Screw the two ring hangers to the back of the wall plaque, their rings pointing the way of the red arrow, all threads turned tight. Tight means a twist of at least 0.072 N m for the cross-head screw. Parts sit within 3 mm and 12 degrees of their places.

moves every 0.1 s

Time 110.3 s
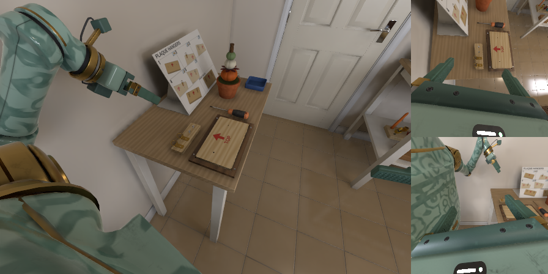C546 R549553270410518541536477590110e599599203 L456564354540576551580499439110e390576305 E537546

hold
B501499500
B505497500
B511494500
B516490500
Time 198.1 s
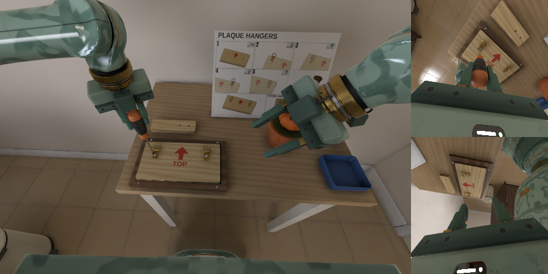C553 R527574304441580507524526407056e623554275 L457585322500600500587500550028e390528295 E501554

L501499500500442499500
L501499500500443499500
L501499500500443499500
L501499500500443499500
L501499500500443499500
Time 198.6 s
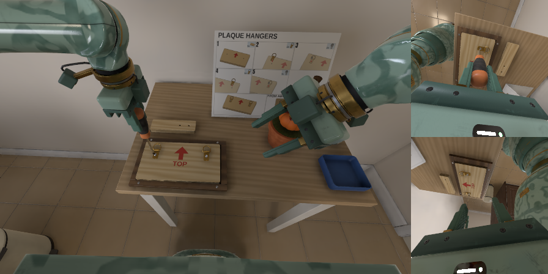C553 R527574304441580507524526407056e623554275 L458585322500600500497500600028e391520294 E501554

L502499501500443500500
L502499501500443500500
L500499501500443499500
L500499502500443499500
L499499501500451499500
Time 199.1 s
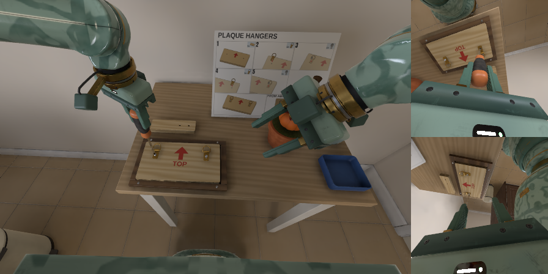C553 R527574304441580507524526407056e623554275 L458585323500600500411500546028e395511294 E501554

L499500500500462499500
L499504500500479499500
L500507500500493500500
hold
L500504500500500500500
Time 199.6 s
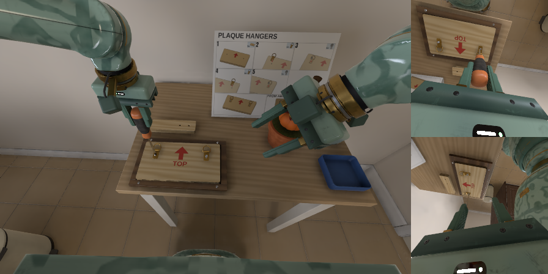C553 R527574304441580507524526407056e623554275 L458586324500600500401500512028e396509293 E501554

hold
hold
L500504499500515500500
L500504499500531500500
L500504498500546500500
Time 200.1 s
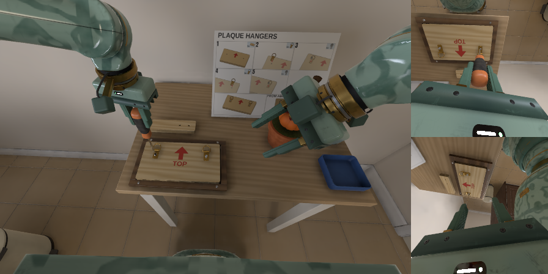C553 R527574304441580507524526407056e622554275 L458586324500600500405500532028e395511294 E501554

L499504498500554500500
L499504498500558500500
L499504498500559500500
L499504498500559500500
L499504498500559500500
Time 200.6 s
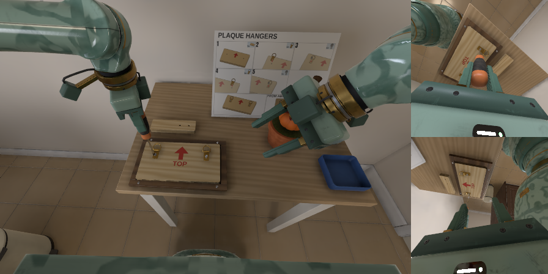C553 R527574304441580507524526407056e623554275 L458586323499600500478500598028e392519295 E501554

L499504498500559500500
L498504498500559500500
L499504500499559500500
L498504500499559500500
L499504500499559500500
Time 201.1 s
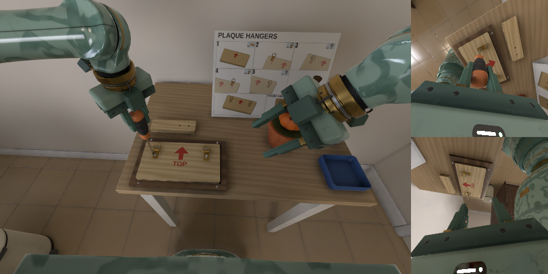C553 R527574304441580507524526407056e623554275 L457586323499600500576500565028e390528296 E501554

L499504500499559500500
L499504500499559500500
L499504500499559500500
L499504500499559500500
L499504500499559500500
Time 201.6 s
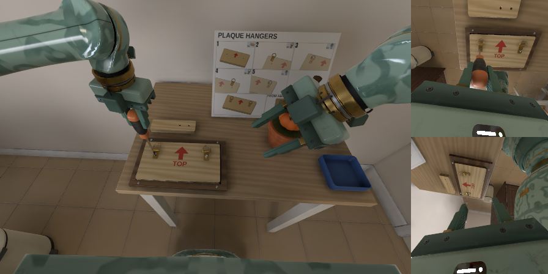C553 R527574304441580507524526407056e623554275 L457586323499600501593501464028e390537296 E501554

L499504499499558500500
L499504499499559500500
L501504501498560501500
L501504501498558501500
L500504501498549500500
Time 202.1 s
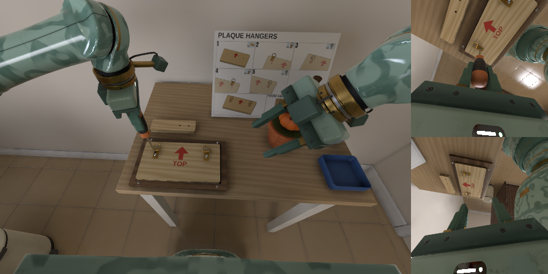C553 R527574304441580507524526407056e623554275 L457586324499600501515501401028e391545297 E501554

L500503499499540500500
L500500499499523500500
L500496498499506500500
L500495499499487500500
L500497500500471500500
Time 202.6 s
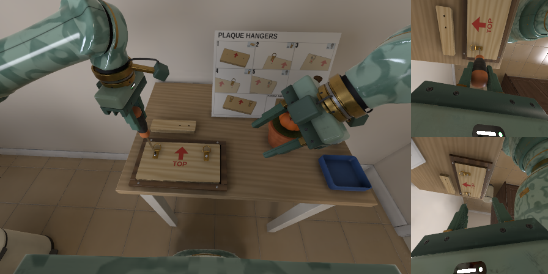C553 R527574304441580507524526407056e623554275 L457585324500600500487500401028e392546297 E501554

L498499500500457499500
L498499498501447499500
L499499497501444499500
L501499498500442500500
L501499498500443500500
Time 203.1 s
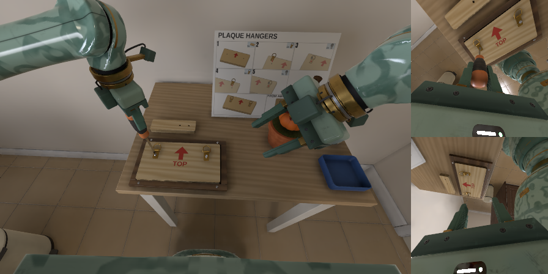C553 R527574304441580507524526407056e623554275 L457585323500600500573500431028e390538296 E501554

L499499498500443499500
L500499497501442499500
L500499498500442499500
L503499499500443500500
L503499499500443500500
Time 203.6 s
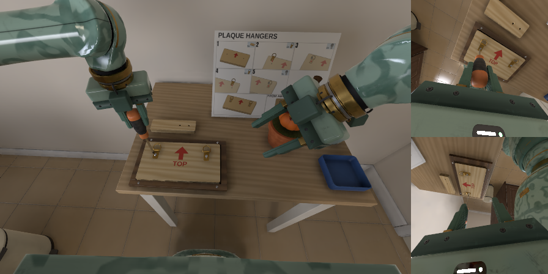C553 R527574304441580507524526407056e623554275 L457585322500600500595500531028e390529295 E501554

L501499499500443499500
L501499500500443499500
L501499500500443499500
L501498500500443499500
L501498500500443499500
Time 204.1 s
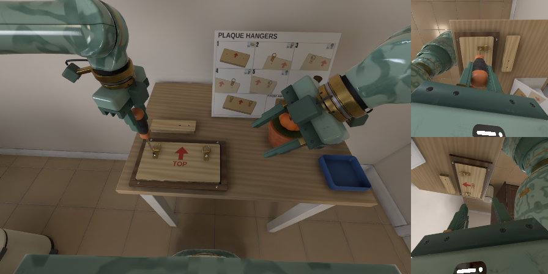C553 R527574304441580507524526407056e623554275 L458585322500600500519500598028e391521294 E501554

L502499500500442500500
L502500501500443500500e508480499
L501499501500443499500
L500498501500443499500
L500499501500443499500
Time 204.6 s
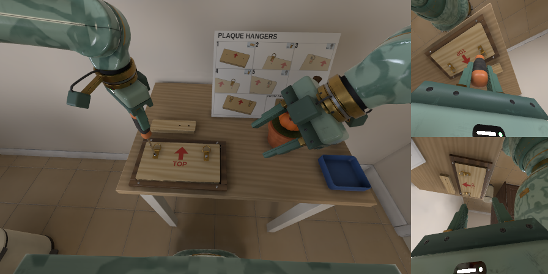C553 R527574304441580507524526407056e623554275 L458585323500600500422500563028e394511293 E501554

L499499501500452499500
L499500501500462499500
L501503500500478500500
L501507499
hold
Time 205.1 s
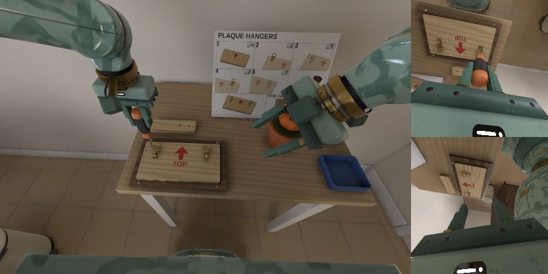C553 R527574304441580507524526407056e623554275 L458586324500600500401500511028e397507293 E501554

L500503499
hold
hold
L500503499500515500500
L500503498500531500500
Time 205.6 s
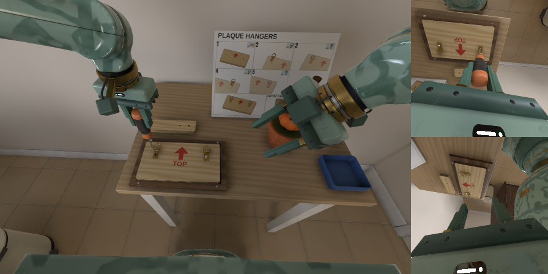C553 R527574304441580507524526407056e622554275 L458586323499600501403499525028e396508293 E501554

L499503499499545500500
L499503499499554500500
L499503498500558500500
L499503498500559500500
L499503498500559500500
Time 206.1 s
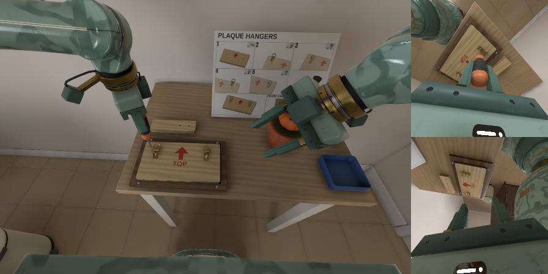C553 R527574304441580507524526407056e623554275 L458586323499600500468500595028e393516295 E501554

L499503498500559500500
L499503498500558500500e495516501
L498503498500560500500
L499503500499560500500
L499503500499559500500
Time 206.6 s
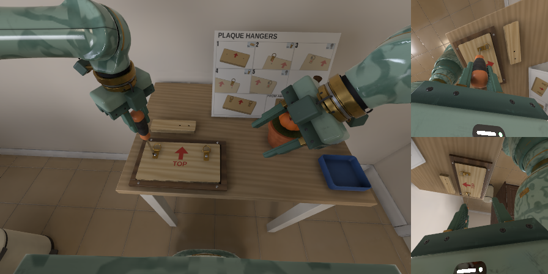C553 R527574304441580507524526407056e623554275 L457586322499600500568501573028e391524295 E501554

L499503500499559500500
L498503499500559499500
L498503500499559499500
L499503500499559500500
L499503501499558500500
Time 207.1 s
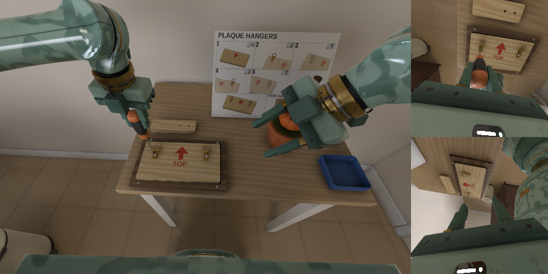C553 R527574304441580507524526407056e623554275 L457586323499600501597501475028e390533296 E501554

L500503501499559500500
L500503500499559500500
L501503500499559500500
L501503500499559500500
L501503501498558500500
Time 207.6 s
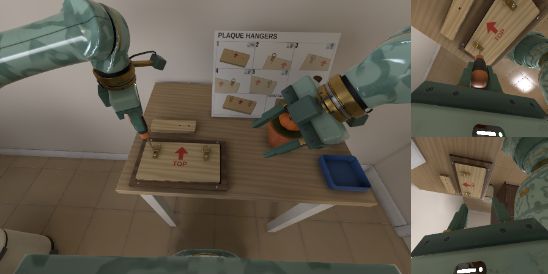C553 R527574304441580507524526407056e623554275 L457586324499600501524501403028e390541297 E501554

L501503500498550500500
L500503499499538499500
L500499499499523499500
L500495498499506499500
L501495499500487500500
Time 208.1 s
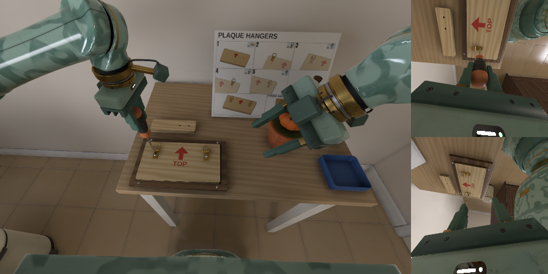C553 R527574304441580507524526407056e623554275 L457585323500600500483500402028e391546297 E501554

L500497499500471500500
L498499499500457499500
L498499499500448499500
L498499499500444499500
L500499499500442500500
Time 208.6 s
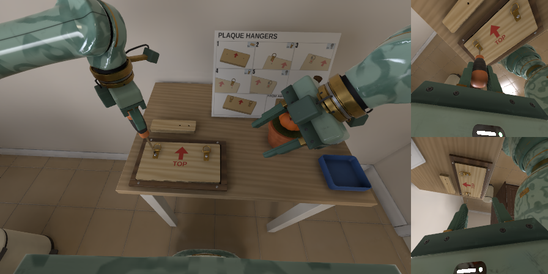C553 R527574304441580507524526407056e623554275 L456585323500600500565500424028e390538296 E501554

L501499498500442500500
L502499497501442500500
L500499497501443499500
L500499498500442499500
L501499498500443499500
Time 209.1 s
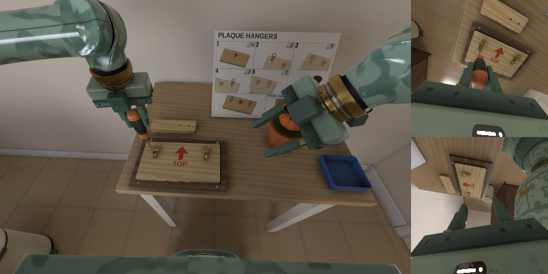C553 R527574304441580507524526407056e623554275 L457585322500600500598500521028e389530295 E501554

L502499499500443500500
L502499500500443500500
L501499500500442499500
L501499500500442499500
L501499500500443499500
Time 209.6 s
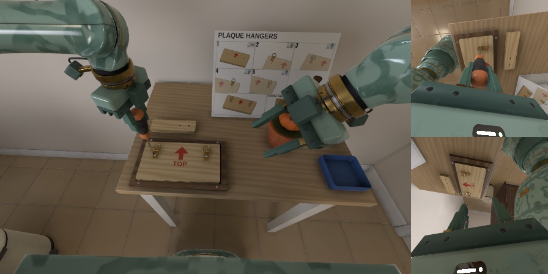C553 R527574304441580507524526407056e623554275 L458585322500600500529500596028e391521295 E501554

L501499500500443499500
L503499501500443500500e507478498
L502499501500443500500
L500498501500443499500
L500499501500442499500
